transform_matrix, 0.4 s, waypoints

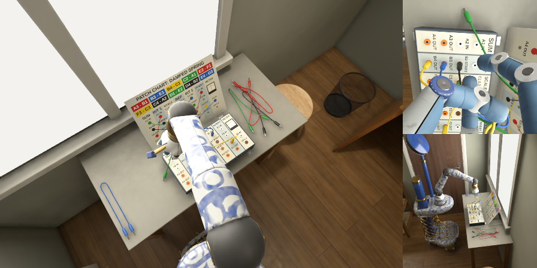R 514 -87 202, 3 22 -97, 90 -44 -8, 26, tips 0 28 102, 15 9 146, -15 9 146. Base. Camera 264 -21 995, 30 -22 -93, -58 -81 1
matrix: 0.442 0.896 0.026 0.514 0.872 -0.437 0.222 -0.087 0.211 -0.076 -0.975 0.202; gripper: 0.026; thumb: 0.000 0.028 0.102; index: 0.015 0.009 0.146; middle: -0.015 0.009 0.146
base: 0.000 0.000 0.000

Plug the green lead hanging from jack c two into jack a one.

matrix: 0.892 0.389 -0.229 0.534 0.397 -0.918 -0.010 -0.030 -0.214 -0.082 -0.973 0.156; thumb: 0.000 0.028 0.101; index: 0.014 0.009 0.146
